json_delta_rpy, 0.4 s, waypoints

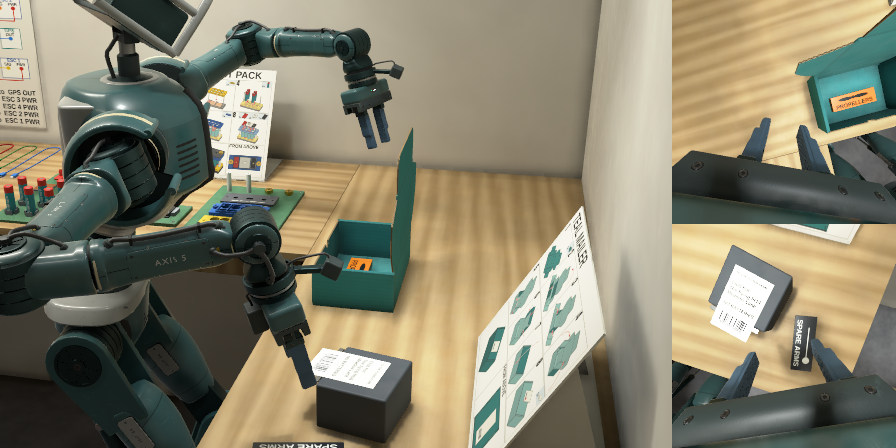R 327 -474 138, 26 8 -96, 28 -96 -1, 73. L 488 276 229, 27 -16 -95, -65 -76 -5, 37. Base. Camera 352 -1515 779, 2 92 -38, 100 -3 0

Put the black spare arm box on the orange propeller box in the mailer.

{"right": {"position": {"x": 3.8, "y": -37.2, "z": -50.9}, "rotation": {"roll": 0.7, "pitch": -4.2, "yaw": -14.8}}, "left": {"position": {"x": 0.0, "y": -0.2, "z": 0.1}}, "base": {"forward": 0.0, "left": -0.1, "turn_left": 0.0}}
